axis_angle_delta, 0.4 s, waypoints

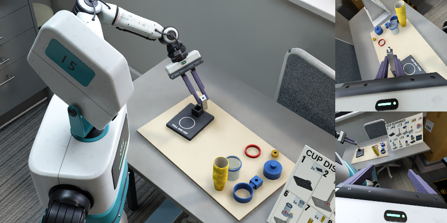R 254 -276 362, 49 61 -63, 57 -76 -31, 128. L 328 480 168, 52 -40 -76, -81 -52 -28, 19. Base. Camera 428 -928 1590, -11 68 -73, 99 14 -2

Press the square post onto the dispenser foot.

left position: -2.0 4.8 0.7; rotation: -0.79 -0.13 0.60 25.8; gripper: 0.0
base: 0.0 0.0 0.0
